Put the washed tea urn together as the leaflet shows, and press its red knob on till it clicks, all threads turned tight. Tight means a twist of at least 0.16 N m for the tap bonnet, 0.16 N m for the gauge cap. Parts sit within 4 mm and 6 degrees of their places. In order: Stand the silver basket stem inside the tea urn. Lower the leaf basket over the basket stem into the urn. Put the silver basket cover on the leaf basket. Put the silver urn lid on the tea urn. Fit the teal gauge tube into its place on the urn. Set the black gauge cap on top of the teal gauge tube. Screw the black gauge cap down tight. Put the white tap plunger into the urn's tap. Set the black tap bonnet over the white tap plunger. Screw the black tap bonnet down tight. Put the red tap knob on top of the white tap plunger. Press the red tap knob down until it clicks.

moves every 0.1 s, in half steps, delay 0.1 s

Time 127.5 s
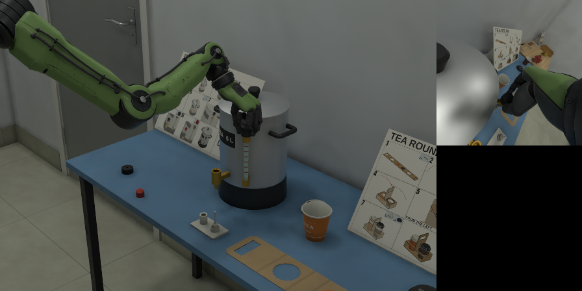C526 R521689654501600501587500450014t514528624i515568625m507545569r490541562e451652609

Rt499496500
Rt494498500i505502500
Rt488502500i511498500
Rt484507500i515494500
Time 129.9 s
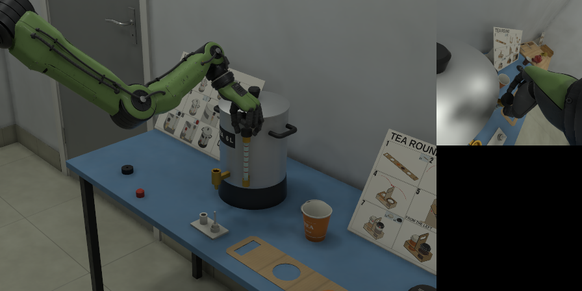C526 R521689655501600501587500450017t505525624i523570625m507545569r490541562e451652609

Rt492509500i509491500
Rt501511500i500490499
Rt509513500i494488498
Rt510512499i492488497
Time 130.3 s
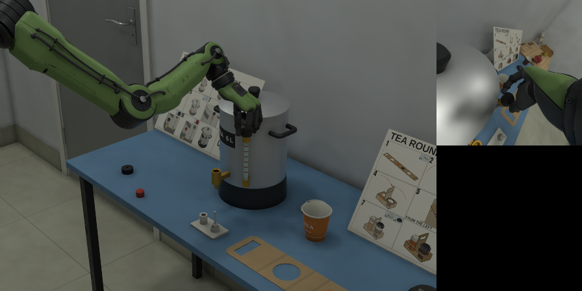C526 R521689655501600501587500450003t499535625i531561625m507545569r490541562e451652609

Rt511507500i494491498
Rt511507499i494492497
Rt512507499
Rt512508498i493492496
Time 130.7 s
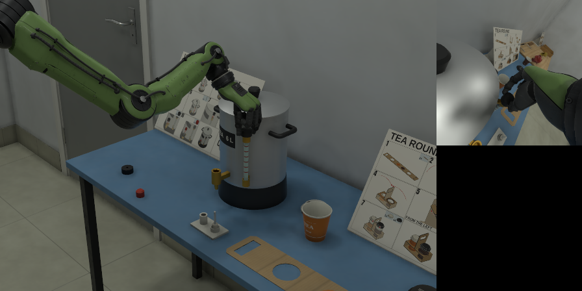C526 R521689655501600501587500450006t501533625i527562625m507545569r490541562e451652609

Rt513509497i493492496
Rt513510496i492491496
Rt513511496i494490496
Ri495489496
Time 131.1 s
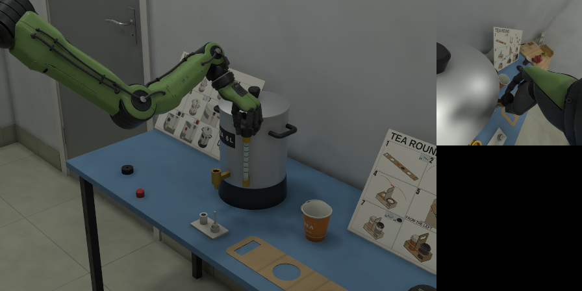C526 R521689654501600501587500450012t509529624i519567625m507545569r490541562e451652609

Rt509513496i497488497
Rt502499500i498502500
Rt500496499i500505500
Rt498496500i502505500
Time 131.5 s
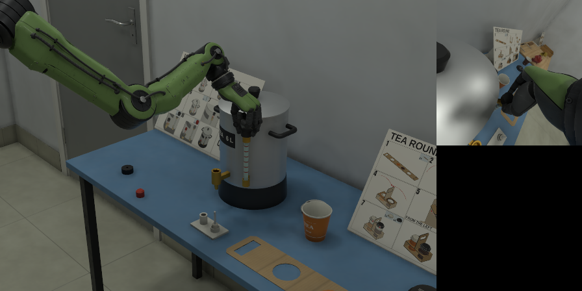C526 R521689654501600501587500450016t514526624i515569625m507545569r490541562e451652609

Rt493498500i507502500
Rt486503500i512497500
Rt484507500i515493500
Rt488509500i511491500
